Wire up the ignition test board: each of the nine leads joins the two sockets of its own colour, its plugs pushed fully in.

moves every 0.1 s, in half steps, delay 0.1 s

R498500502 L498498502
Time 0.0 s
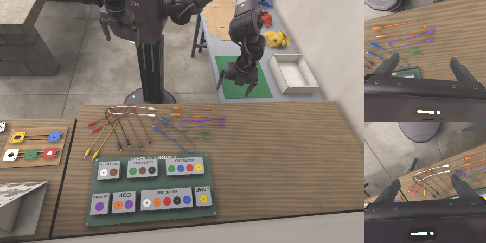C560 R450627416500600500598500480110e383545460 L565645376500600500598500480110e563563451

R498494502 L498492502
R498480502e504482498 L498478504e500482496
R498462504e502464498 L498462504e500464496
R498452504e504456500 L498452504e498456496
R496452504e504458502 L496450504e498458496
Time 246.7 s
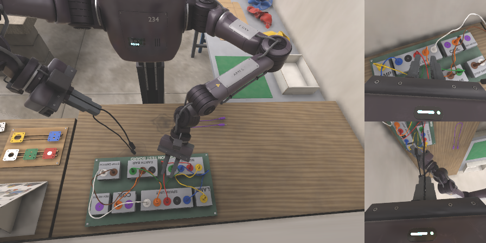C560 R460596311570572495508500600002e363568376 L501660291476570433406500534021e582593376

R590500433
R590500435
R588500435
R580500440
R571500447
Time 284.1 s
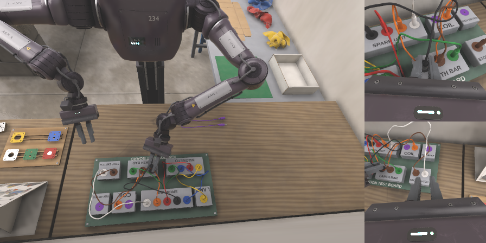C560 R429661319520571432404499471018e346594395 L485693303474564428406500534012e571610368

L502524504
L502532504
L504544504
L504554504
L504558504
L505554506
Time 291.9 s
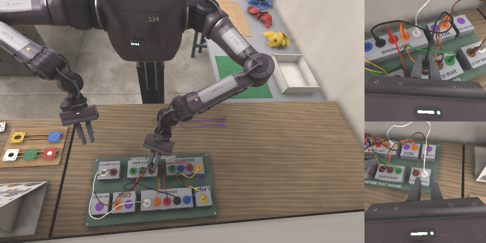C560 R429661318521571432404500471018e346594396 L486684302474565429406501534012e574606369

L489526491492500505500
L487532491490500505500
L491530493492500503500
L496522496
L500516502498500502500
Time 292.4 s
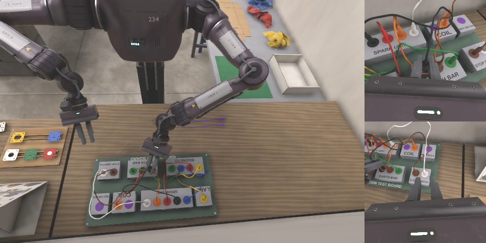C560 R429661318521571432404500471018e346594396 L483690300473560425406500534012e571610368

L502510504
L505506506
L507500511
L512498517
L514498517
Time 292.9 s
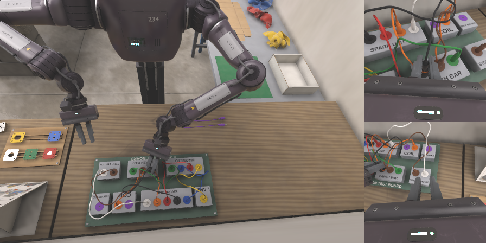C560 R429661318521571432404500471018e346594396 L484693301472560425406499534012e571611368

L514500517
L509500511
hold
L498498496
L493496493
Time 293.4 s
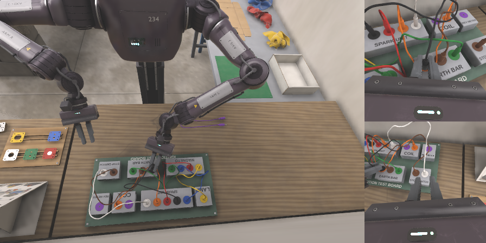C560 R429661318521571432404500471018e346594396 L486693304472560425406499534012e573610369

L493496491
L495496492
hold
hold
L500498502
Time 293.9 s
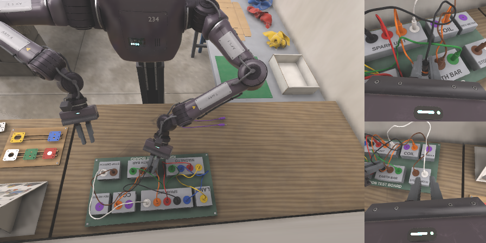C560 R429661318521571432404500471018e346594396 L484693301472560425406499534012e571611368

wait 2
L502500502
L502504502
L500506502
L500508502
L502510502e491500495
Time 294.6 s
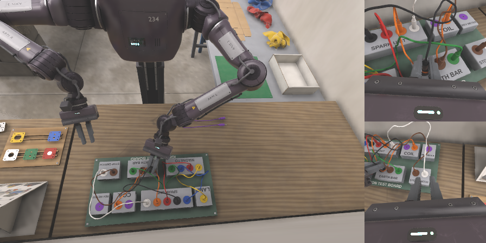C560 R429661318521571432404500471018e346594396 L484693301472560425406499534012e571611368

L500512504
L500510502
hold
hold
L500502502500500500510
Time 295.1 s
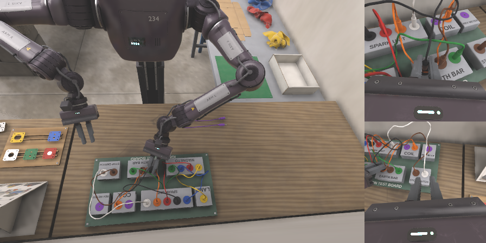C560 R429661318521571432404500471018e346594396 L484695301472559424406500534012e570611367

L500500502500500500506
hold
L502498504
L505494510
L508488515500500500500
L508488515
L507490511
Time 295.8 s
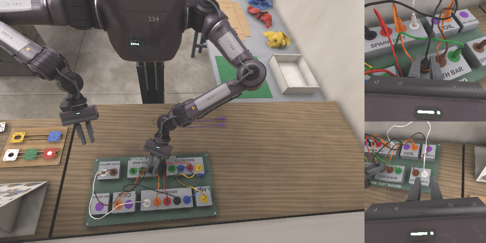C560 R429661318521571432404500471018e346594396 L485694303472560425406500534018e571611368

L505494508
hold
hold
L500498502500500500482
hold
hold
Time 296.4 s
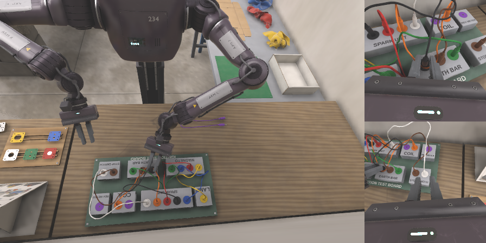C560 R429661318521571432404500471018e346594396 L485693304472560425406500534018e572610368

hold
hold
hold
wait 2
L502510502
L502522502
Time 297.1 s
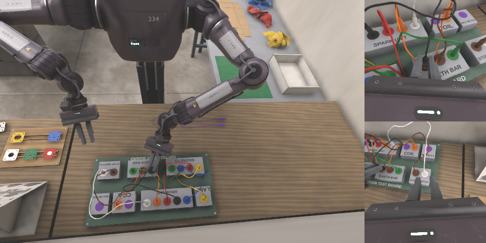C560 R429661318521571432404500471018e346594396 L485693304472560425406500534012e572610368

L502532502
L502536502
L502534502
hold
L502522502
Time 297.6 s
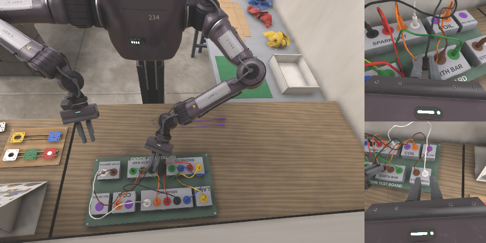C560 R429660319521571432404500471018e346594395 L485694304472557423406500534012e571611368

L502510502
L502506502
hold
hold
L502500502
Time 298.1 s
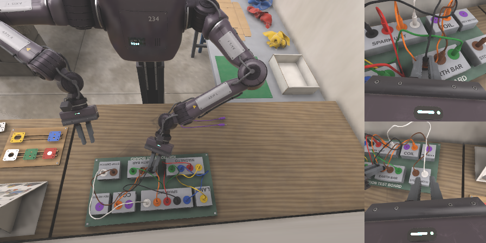C560 R429661318521571432404500471018e346594395 L485694304472559424406500534012e572611368

L502494502
hold
hold
hold
hold
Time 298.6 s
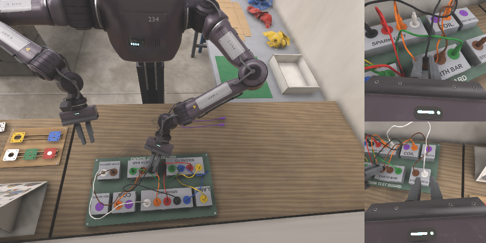C560 R429661318521571432404500471018e346594396 L485694304472560425406500534012e572611368

L502492504498500500510
L502492504498500500509
hold
hold
hold
hold
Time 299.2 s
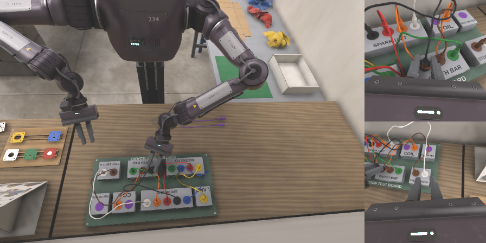C560 R429661318521571432404500471018e346594396 L485693304472559424406500534021e572610369

L502500504
L505486514
L512468523
L520456524502498500500
L532450519502496500500
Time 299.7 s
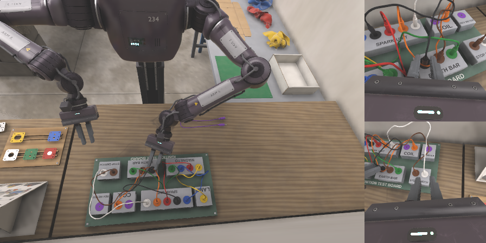C560 R429661318521571433404500471018e346594396 L486690306472559425406500534021e575609370

L555446523504494500500e548466537
L577444530506490499500e560462554
L588446535508488499500e565464566
L592450539510486497500
L594454539510484497500
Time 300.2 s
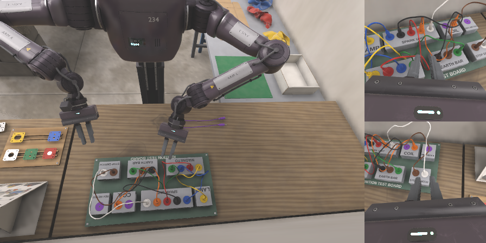C560 R429661318521571433404500471018e346595396 L502676314478563426404499527021e589600383

L594458539510484497500
L594460539510486497500
L592462537508488497500
L578470532506492497500
L559478524502494500500
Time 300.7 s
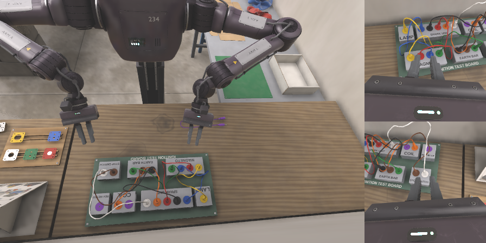C560 R429661318521571432404500471018e346594396 L528664324489569429401500515021e602595408

L531488513
L511496505
L500500500502500498500
L498500500
hold
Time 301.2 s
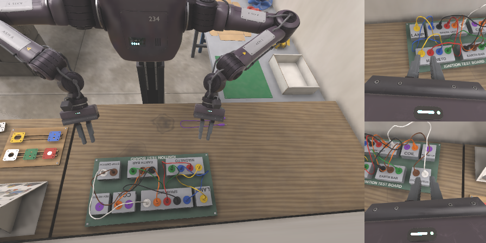C560 R429661318520571432404500471018e346594395 L536661327491571430401500512021e604596418

B500501500
B500509500
B500523500
B500535499
B500541499
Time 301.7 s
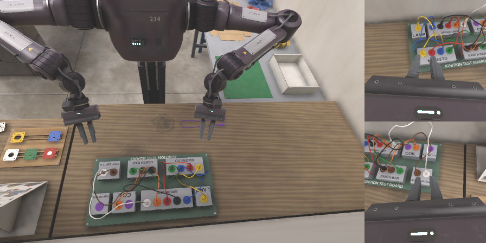C560 R431661319521571432404500471018e350594396 L538661327492571430401501512021e608596418

B500540500
B500530500
B500514500
hold
hold
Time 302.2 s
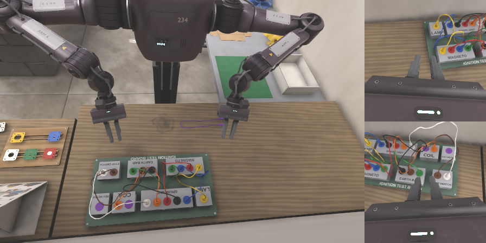C560 R453660321520571432404499471018e368594398 L560662329491571430401499512021e626596420

hold
hold
hold
hold
hold
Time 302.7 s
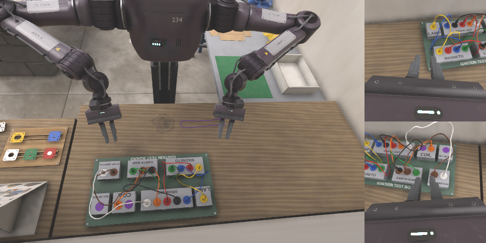C560 R450661321520571432404500471018e367594398 L556661329492571430401500512021e625596420

hold
hold
R500484496500502500500 L513490507509506493497
R509470485500504500500 L531484513521514486500
R519468466500508500500 L546498516534522479500
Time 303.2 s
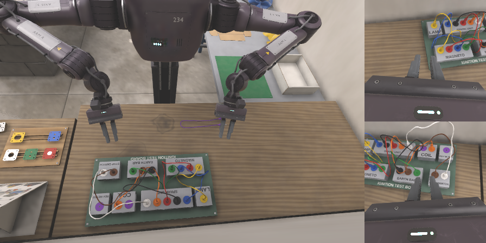C560 R450660320520571432404500471018e367594397 L558660330492573432401502514021e625596420

R525474449500512500500 L550516517544528474500
R528482439500516500500 L548526515548534475500
R528490437500516500500 L544530516550536477500
R528496439500516500500e563466425 L544532520550538481500e475472430
R526498441500514500500e562472436 L542532520549538485500e471466431
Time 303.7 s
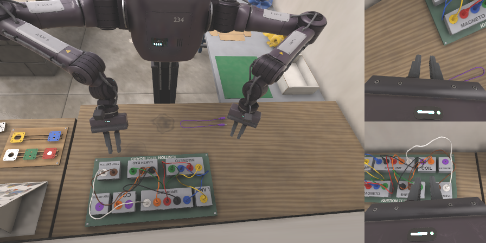C560 R457654306512571431402500483018e379584377 L570665333496595468411511544018e623590410

R521498452498510500500 L542530518539530490500e470466443
R515498466498506498500 L536528517527520493500e478472462
R507500485 L521514512512510497500
L505502508504504498500
hold
